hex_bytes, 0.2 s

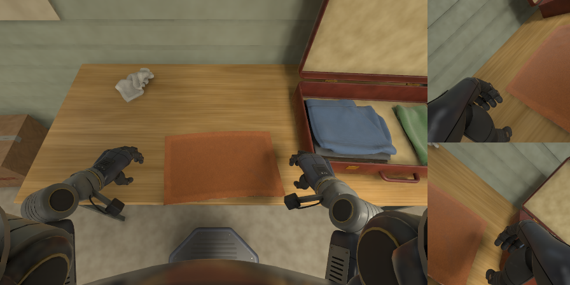R 244 559 216, 0 98 20, 0 -20 98, 44, tips 14 17 124, 21 76 126, 4 77 125, -13 77 122, -28 79 110. L -238 558 226, 7 98 20, -32 21 -92, 45, tips 15 -17 124, 21 -77 125, 4 -77 125, -12 -77 122, -27 -79 109. Base. Head 0 60. Camera 1501, 0 87 50, 100 0 0

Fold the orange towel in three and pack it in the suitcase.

7FF7F97FC80080080088A8008008008008008008008008008008008008008008008087FE7F8800800800878800800800800800800800800800800800800800800800800800800800800
